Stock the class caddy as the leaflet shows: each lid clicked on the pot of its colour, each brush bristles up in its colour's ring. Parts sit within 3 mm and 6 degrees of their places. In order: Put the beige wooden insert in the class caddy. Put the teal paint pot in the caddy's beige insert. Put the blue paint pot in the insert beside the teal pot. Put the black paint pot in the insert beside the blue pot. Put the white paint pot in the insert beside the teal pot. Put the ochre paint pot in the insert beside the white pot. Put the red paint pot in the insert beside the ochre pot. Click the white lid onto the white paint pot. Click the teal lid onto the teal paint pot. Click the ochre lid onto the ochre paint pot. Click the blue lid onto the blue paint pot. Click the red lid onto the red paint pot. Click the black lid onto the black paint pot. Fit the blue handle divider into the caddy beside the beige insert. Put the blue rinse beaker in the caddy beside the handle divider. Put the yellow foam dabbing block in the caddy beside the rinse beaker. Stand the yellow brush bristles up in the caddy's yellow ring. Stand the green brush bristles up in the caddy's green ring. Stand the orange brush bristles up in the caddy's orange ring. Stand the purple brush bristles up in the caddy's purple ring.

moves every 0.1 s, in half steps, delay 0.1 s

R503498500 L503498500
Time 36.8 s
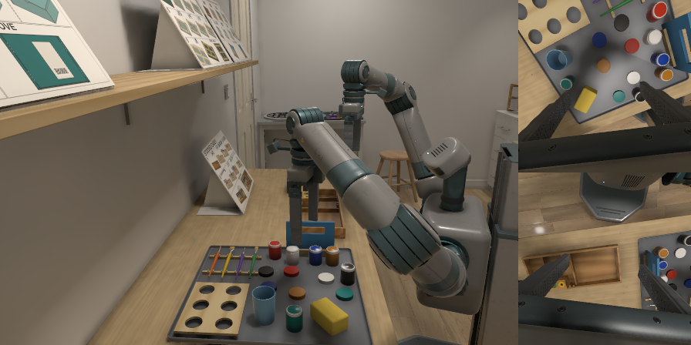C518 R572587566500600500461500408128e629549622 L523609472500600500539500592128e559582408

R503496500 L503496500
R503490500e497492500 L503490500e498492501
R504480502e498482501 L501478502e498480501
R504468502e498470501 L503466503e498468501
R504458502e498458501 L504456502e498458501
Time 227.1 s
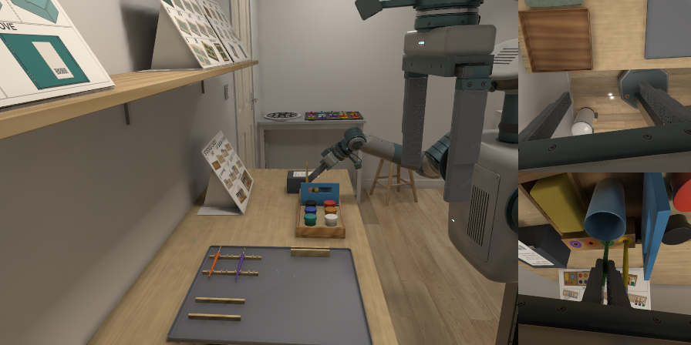C518 R542631630437571532455500411008e662614621 L550541366500600500501500600128e608515320

hold
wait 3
R503502500
R503500500
hold
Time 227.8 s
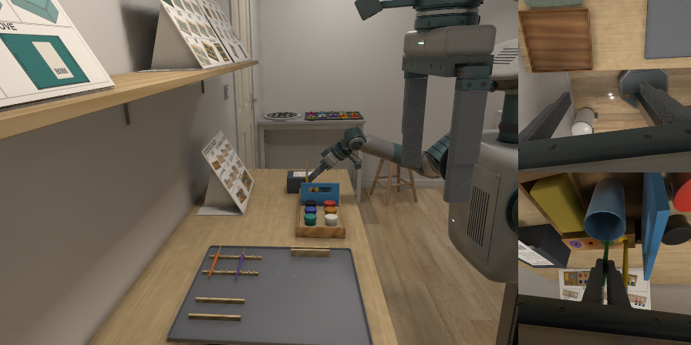C518 R542631630437571532455500411008e662614621 L550541366500600500501500600128e608515320

hold
R502500499500502497500
hold
hold
hold
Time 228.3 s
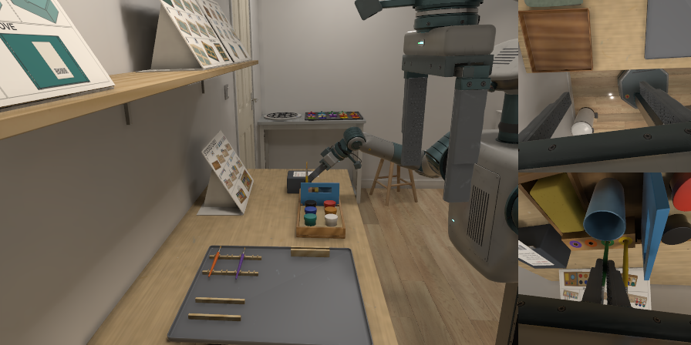C518 R541631630438571532454500411008e662613621 L550541366500600500501500600128e608515320

hold
R502500499499500498514
hold
hold
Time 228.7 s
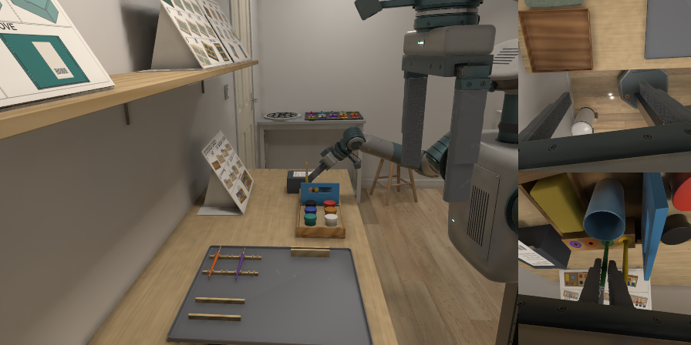C518 R541631630438572532454500411022e661613621 L550541367500600500501500600128e608515320

R502496499
R511486494
R527468486
R550442473e512506493
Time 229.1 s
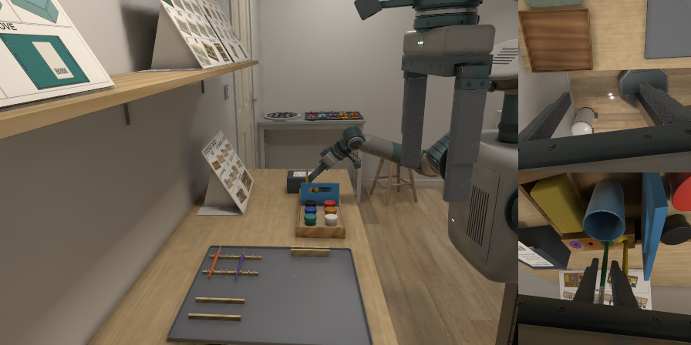C518 R542631630439572532454500411022e661613622 L550541367500600500501500600128e608515320

R573414459e517508492
R558406435491506495500e481474515
R516418405476514486500e421418546
R463444381462524479500e368360565
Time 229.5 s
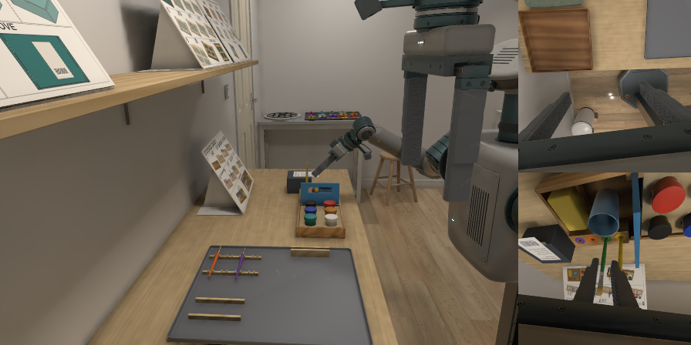C518 R551619624439573532453499412022e663613621 L550541367500600500501500600128e608515320

R423466369455530472500e335322563
R402484366451534470500e326312542
R393492368449534472500
R390496370447534473500
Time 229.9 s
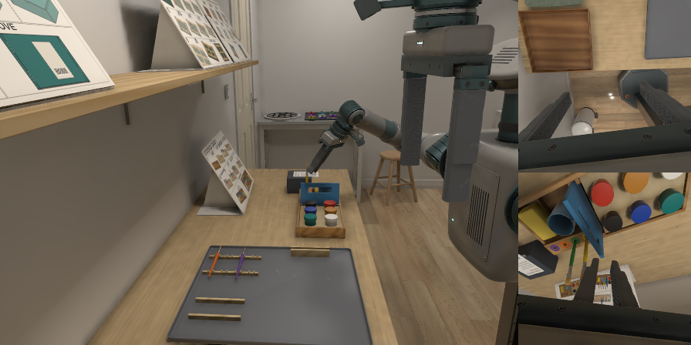C518 R541613604453586521440487421022e639588631 L549541367500600500501500600128e608514320

R387498370447534473500
R383498368447534473500
R379500366447534473500
R378498367447534476503
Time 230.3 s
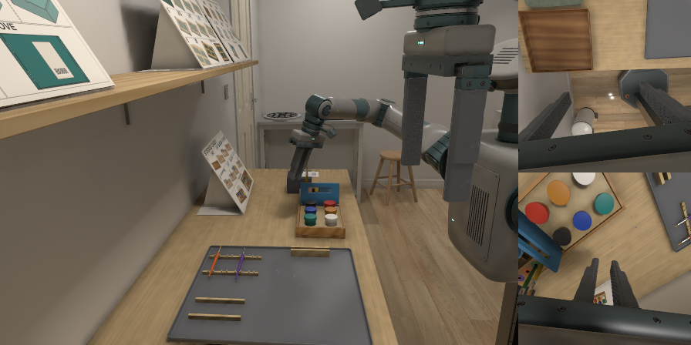C518 R523612583471596502423478440022e613561628 L550541367500600500501500600128e608515320

R376498369447534476500
R376496369447534476500
R375494367447534476500
R375496367447534476500e369498420
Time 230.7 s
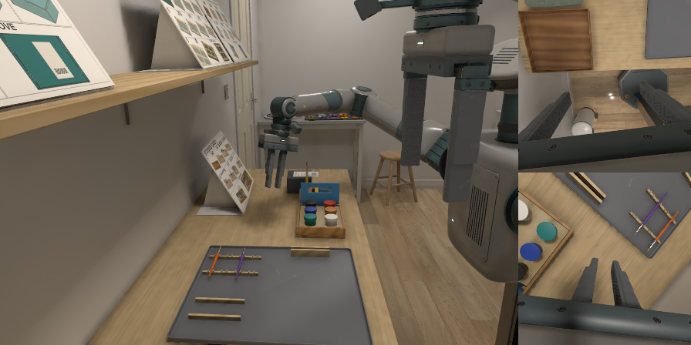C518 R503612562485596479410477463025e588549617 L550541366500600500501500600128e608515320

R375502370448534477500e371514416
R376512374448534477500e379532417
R379526379451532478500
R387546388454530481500
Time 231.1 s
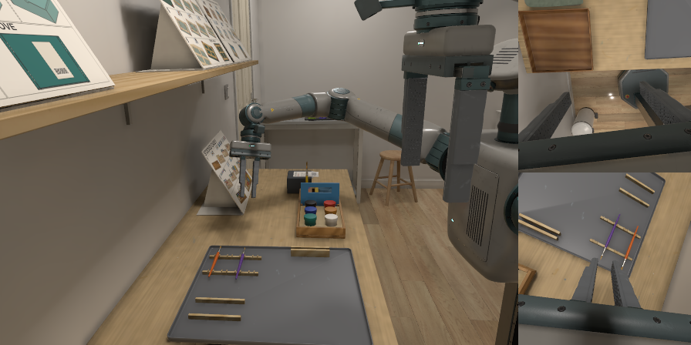C518 R482613540493588454402485487025e567550603 L550541366500600500501500600128e608515320

R400570401459528481500
R416592418466524486500
R437612438474518490500
R457614460482514494500
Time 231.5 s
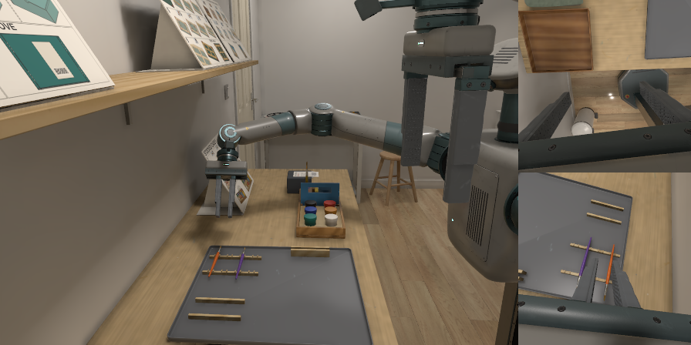C518 R465623523494576435400496504025e551562591 L550542366500600500501500600128e609515320

R477602478e475570472
R490572490494506499500e486544483
R497540497e492526491
Re495514494
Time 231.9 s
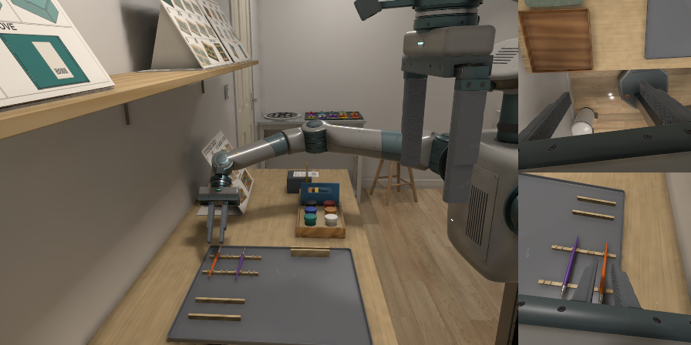C518 R460640517493571430401500510025e546575586 L550542366500600500501500600128e609515320

hold
hold
hold
R501516504500498500500
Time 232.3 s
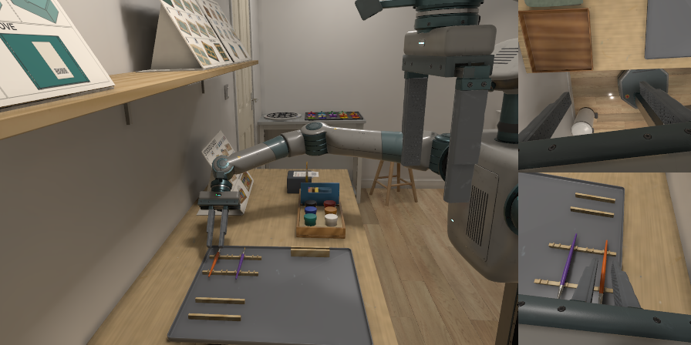C518 R460642517492571430401500511025e546576586 L550541366500600500501500600128e609515320

R500534510
R500550510
R502556506
R501546502
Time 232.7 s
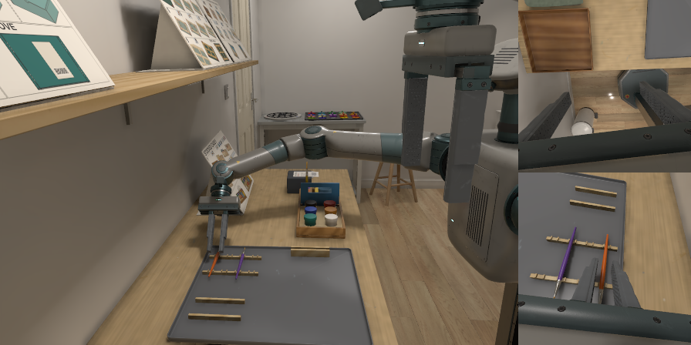C518 R459648519493571430400500510025e545579585 L550541366500600500501500600128e609515320

R503534500
hold
hold
hold
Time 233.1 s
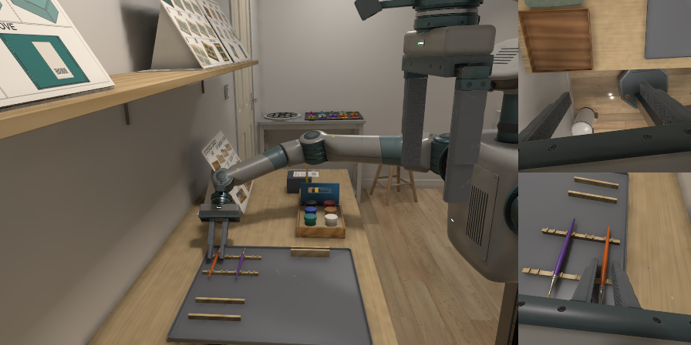C518 R459653519493571430400500510025e545583584 L550541366500600500501500600128e609515320

R501500502501500502475
hold
hold
R503498500
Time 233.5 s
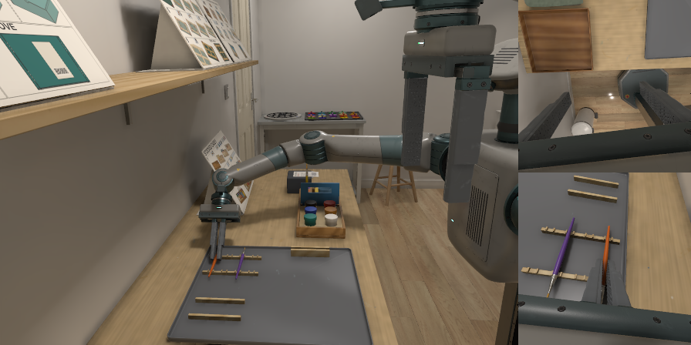C518 R459654519493571430400500510008e545583584 L550541366500600500501500600128e609515320

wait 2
R503470500
R503440500
R505396503500498500500e505444506
R511368507501496502500e508424509
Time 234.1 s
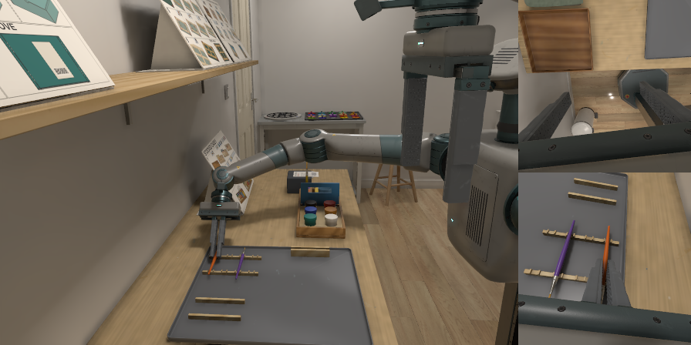C518 R459650519493571430401500510008e545581585 L550542366500600500501500600128e609515320

R518346516505494503500
R527340527509492505500
R541340541515488509500
R554350554517486512500
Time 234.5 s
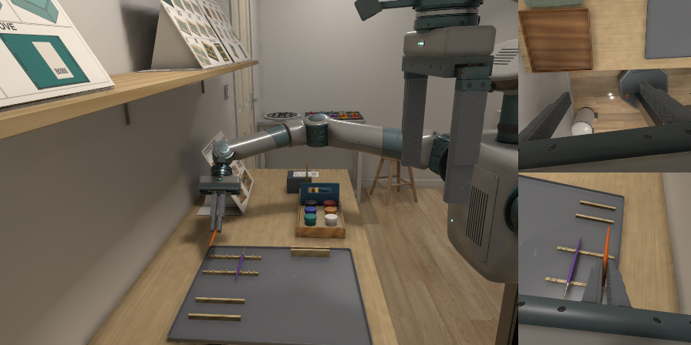C518 R461627521493573432400498507008e548567588 L550542366500600500501500600128e609515320

R572366573524480517500e562410545
R586386590531476519500
R600412605536472522500
R610438617540468524500
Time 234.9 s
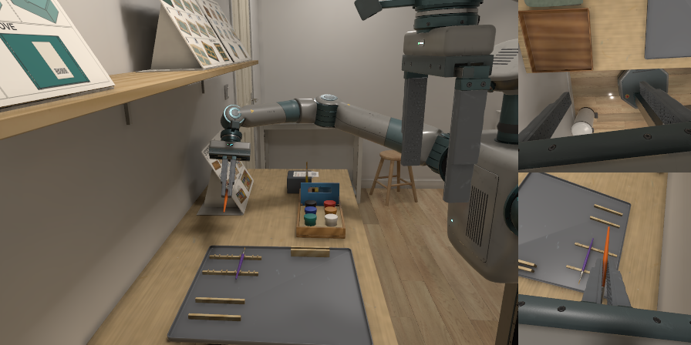C518 R471604532492580441401488497008e559552596 L550541366500600500501500600128e608515320

R614466626544466526500
R618484631545466528500e616486576
R619496632545464528500e623500576
R621500634545464528500e629516574
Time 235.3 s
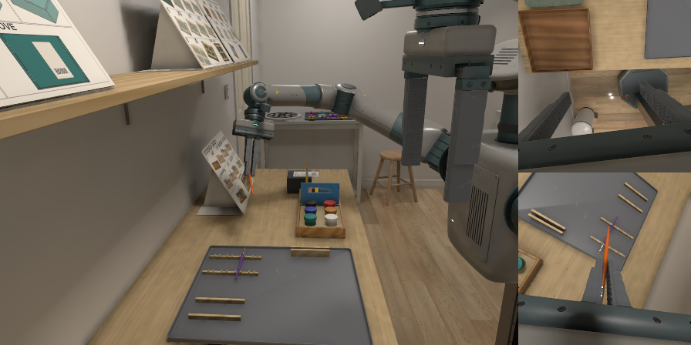C518 R489596552488590459406476475008e577546609 L550541366500600500501500600128e608515320

R619502632547464526500
R619502632548464528500
R618502631548466528500
R617500632547466529500
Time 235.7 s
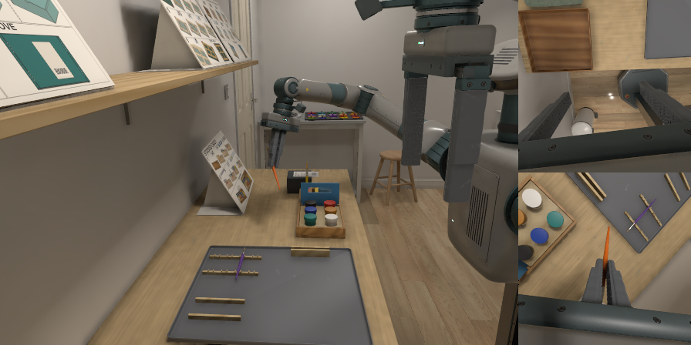C518 R508596574478595480418470450008e599551622 L550541366500600500501500600128e608515320

R617498632547466529500
R615498631547466526500
R617496629548466528500
R617496629548466528500e628648502
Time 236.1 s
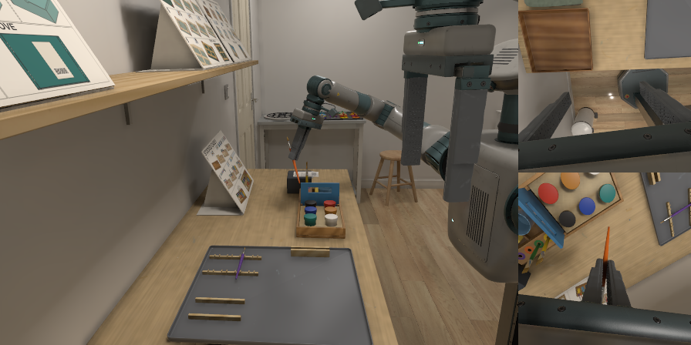C518 R527596596462593499436473428008e623568630 L550541367500600500501500600128e608515320

R614498629548466528500e626658488
R610502630548466528500e628652471
R588516635547466526500e621642459
R557534634544470526500e608626452
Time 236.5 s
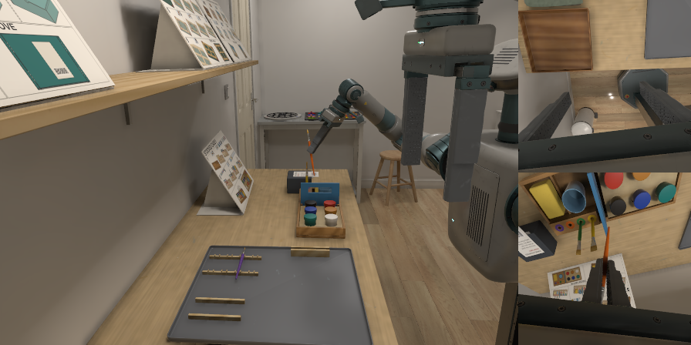C518 R545596617446583513456485412008e644594629 L550541367500600500501500600128e608515320

R501560612533478519500e570588462
R454578580e532548479
R442582546511496504500e512522490
R456574522e509516492
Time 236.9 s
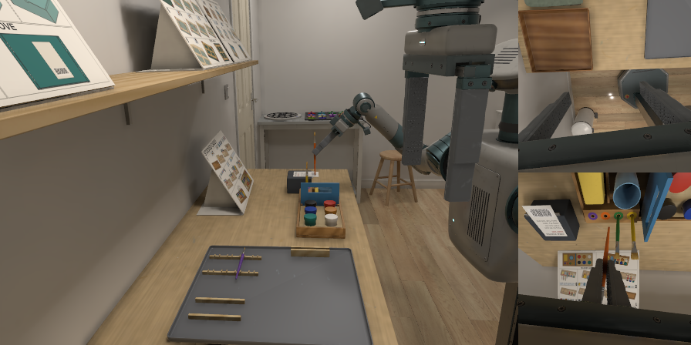C518 R549604636434573519470498405008e657610623 L550541367500600500501500600128e608515320

R481550508
hold
R500506500
hold
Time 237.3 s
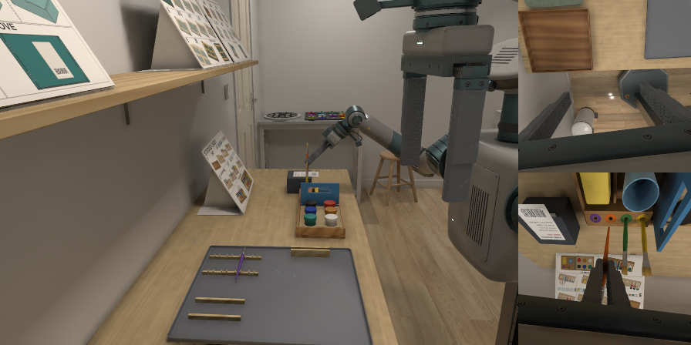C518 R543614639433572521470500405008e659612622 L550541367500600500501500600128e608515320

hold
hold
hold
hold
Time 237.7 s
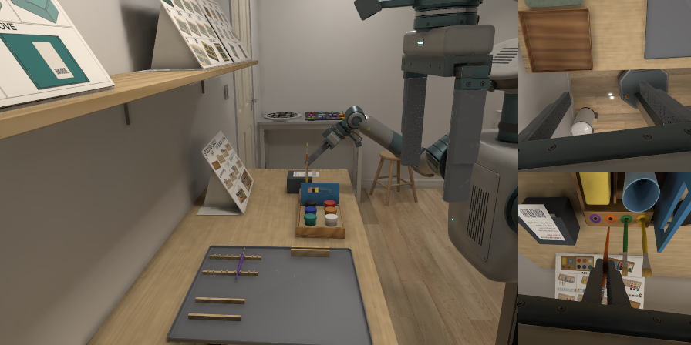C518 R543614639434572521470500405008e659612622 L550541367500600500501500600128e608515320

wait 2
R502516496
R500532497
R500540497e512520490
R500534497
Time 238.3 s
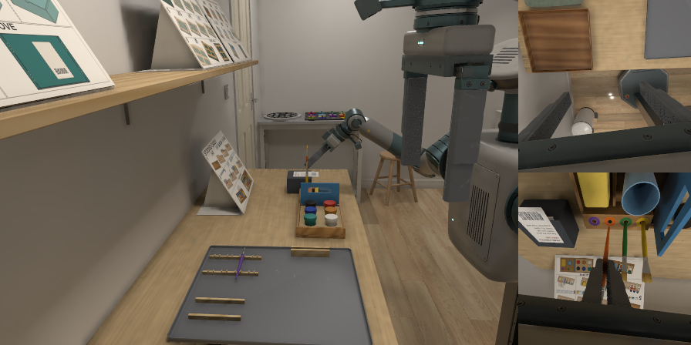C518 R543617639434572521470500405008e660612622 L550541367500600500501500600128e608515320

R502532499
R502534499
R503542497e514520489
R503546497
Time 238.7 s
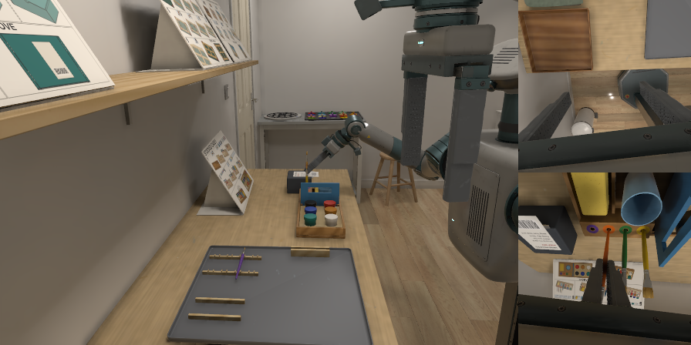C518 R542624639434572521470500405008e661615620 L550541367500600500501500600128e608515320

R502544499
R502536499e518504493
R502524499e515498496
hold
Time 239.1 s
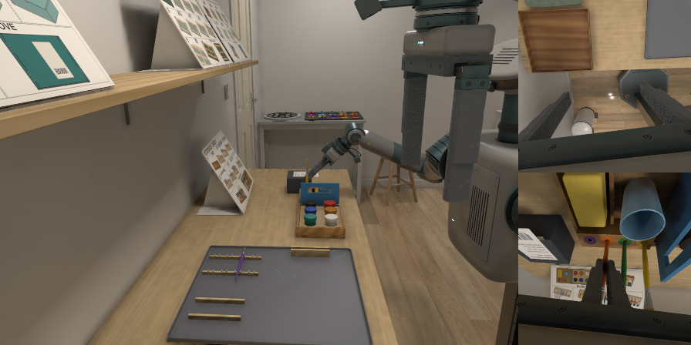C518 R542631639434572521470500405008e664618619 L550541367500600500501500600128e608515320

hold
R502500499500498500500
hold
hold
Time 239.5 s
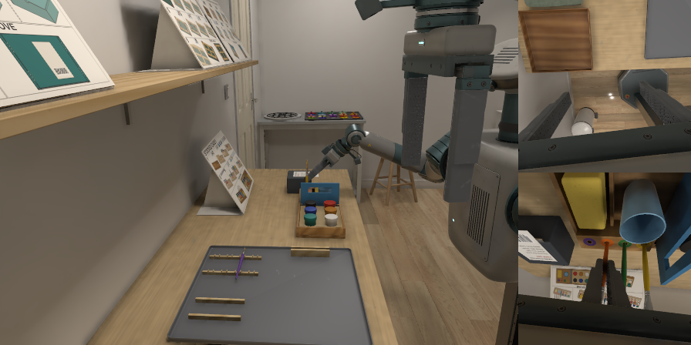C518 R542631639433571521471500404008e665617618 L550541366500600500501500600128e608515320

hold
R502500499500500500514
hold
hold
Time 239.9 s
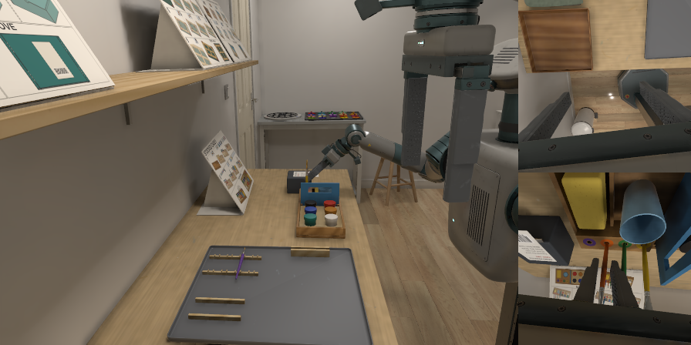C518 R542632639433572520471500404022e665617618 L550541367500600500501500600128e608515320

R503498500
R515486496
R532466489
R554438475497502500500e516498495
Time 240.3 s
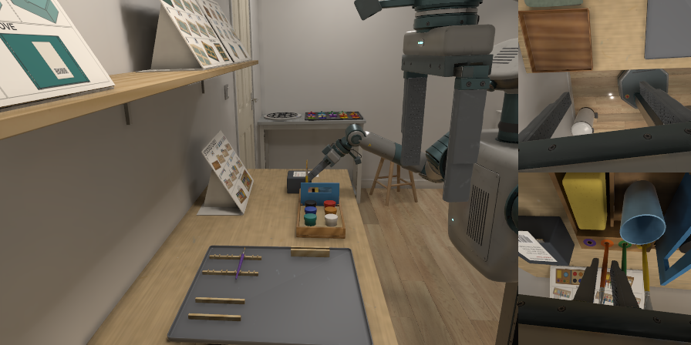C518 R543631639433572520471500404022e665617618 L550541367500600500501500600128e608515320

R569410455493506495500e511490501
R554406423483514488500e480460523
R514422386468524479500e431416551
R468448359456532471500e384376570
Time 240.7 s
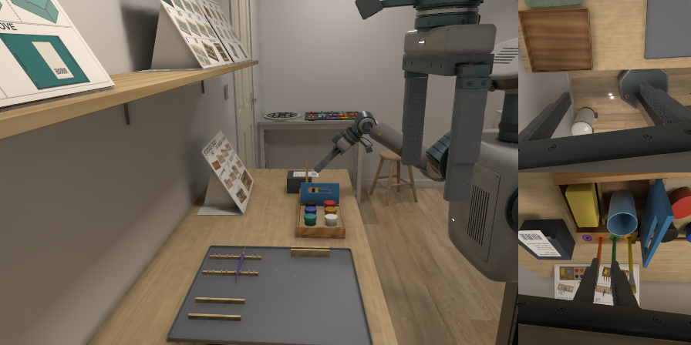C518 R553618631436575519466495406022e667616618 L550541367500600500501500600128e608515320

R434470345450538466500e354348571
R416484342447540463500e335332556
R408492341447540463500
R405496343447540463500
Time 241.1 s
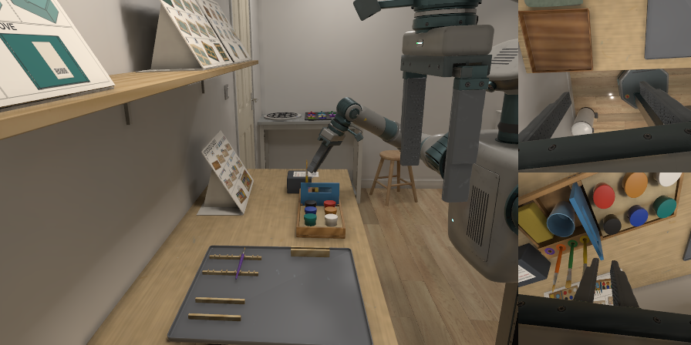C518 R542613606454589508445479419022e647594629 L550541367500600500501500600128e608515320

R402500343446540464500
R398500341447540466500
R395500341447540466500
R392498340447540466503e345404451
